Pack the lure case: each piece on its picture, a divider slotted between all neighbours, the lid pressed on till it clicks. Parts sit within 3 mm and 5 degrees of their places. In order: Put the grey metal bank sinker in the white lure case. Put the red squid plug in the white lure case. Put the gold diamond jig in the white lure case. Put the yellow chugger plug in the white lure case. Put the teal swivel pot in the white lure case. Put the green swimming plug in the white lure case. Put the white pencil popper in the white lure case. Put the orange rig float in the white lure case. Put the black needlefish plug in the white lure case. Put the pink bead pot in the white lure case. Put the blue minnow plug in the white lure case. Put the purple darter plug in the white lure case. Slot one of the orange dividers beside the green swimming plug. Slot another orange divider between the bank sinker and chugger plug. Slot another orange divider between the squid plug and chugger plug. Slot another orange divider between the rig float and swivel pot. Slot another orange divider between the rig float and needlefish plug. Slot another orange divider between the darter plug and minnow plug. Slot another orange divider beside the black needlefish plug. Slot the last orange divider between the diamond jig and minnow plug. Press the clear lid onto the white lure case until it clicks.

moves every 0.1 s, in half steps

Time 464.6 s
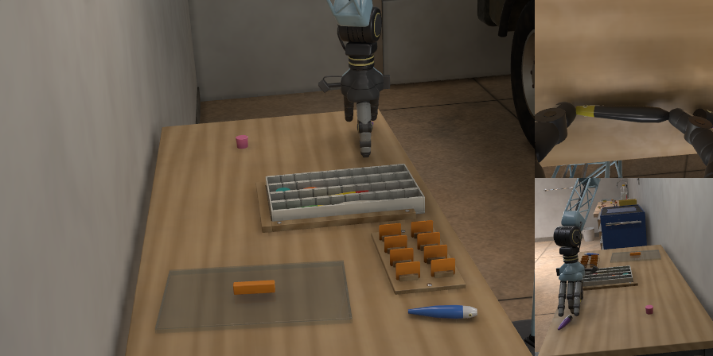C523 R550675721501600505506495600104t500434676i530619662m500561678r470616664e527523640

R494440475502484501500e513450459
R490434444502462501500i500499501e524448419
R487440414503442499500i500499500e537458382
R485458395503428499500i500501499r500500499e545468373
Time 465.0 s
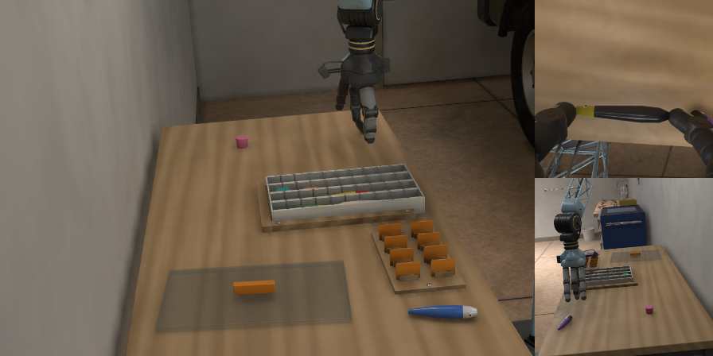C523 R548662711499600506481494598104t500434676i530616665m500561678r470614666e532513625

R482476388504422500500e546456402
R483492386502420501500i500498501r500499500e547464409
R482496388502420501500e554482397
R481502385502418501500e558496395
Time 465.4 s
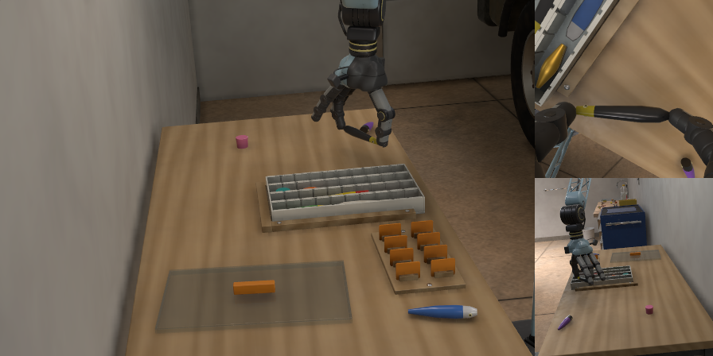C523 R544659688494600506432492572104t500434676i530613666m500561678r470613666e542507603

R482504381501418503500e565504390
R481506385500418504500e573522390
R482512388500418504500e578530388
R484516396501426503500e573534409
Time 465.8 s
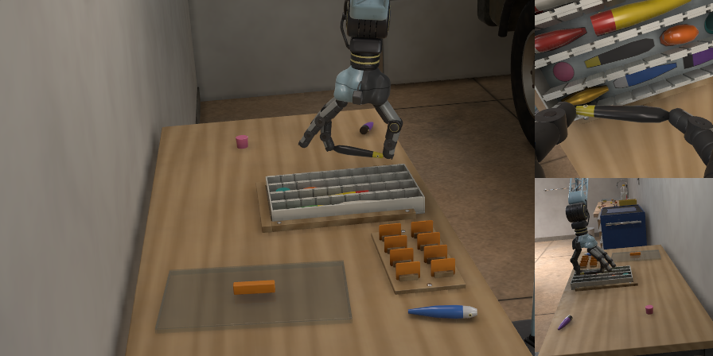C523 R540660664489599503403489521104t500434676i530612666m500561678r470613666e557510580

R488514424499448502500e553526436
R494508456499468502500e531514465
R496504483499486502500e512510488
hold
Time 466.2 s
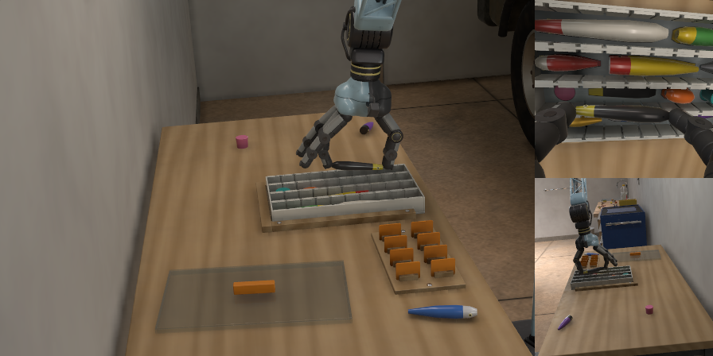C523 R538662652488599500401488494104t500434676i530612666m500561678r470613666e565514571

hold
hold
R499516502
R498534499
